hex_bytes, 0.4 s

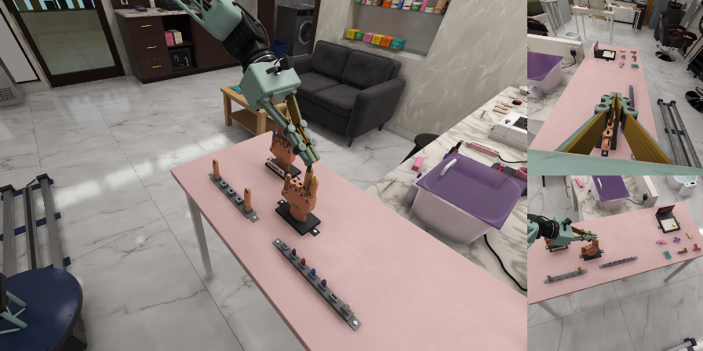R 122 338 473, 49 60 -62, -78 0 -62, 1. Camera 1395, 2 65 76, 100 -3 0

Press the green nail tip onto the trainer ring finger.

7A380584880680A814FFF
